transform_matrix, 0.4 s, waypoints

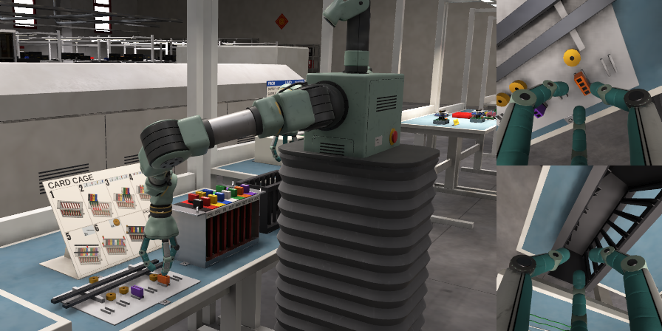R 466 -390 250, 1 1 -100, 100 -1 1, 30, tips 0 -23 147, 20 12 146, -20 11 147. L 413 352 56, 0 0 -100, -1 -100 0, 34, tips 0 25 146, 21 -12 146, -22 -12 147. Base. Camera -562 1376 627, 55 -81 -20, -83 -56 2
right matrix: 0.009 1.000 0.007 0.466 1.000 -0.009 0.007 -0.390 0.007 0.007 -1.000 0.250; gripper: 0.030; thumb: 0.000 -0.023 0.147; index: 0.020 0.012 0.146; middle: -0.020 0.011 0.147
left matrix: 1.000 -0.013 0.001 0.413 -0.013 -1.000 -0.001 0.352 0.001 0.001 -1.000 0.056; gripper: 0.034; thumb: 0.000 0.025 0.146; index: 0.021 -0.012 0.146; middle: -0.022 -0.012 0.147
base: 0.000 0.000 0.000

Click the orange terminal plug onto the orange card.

right index: 0.019 0.012 0.146
left matrix: 1.000 -0.003 -0.003 0.413 -0.003 -1.000 0.000 0.350 -0.003 0.000 -1.000 0.025
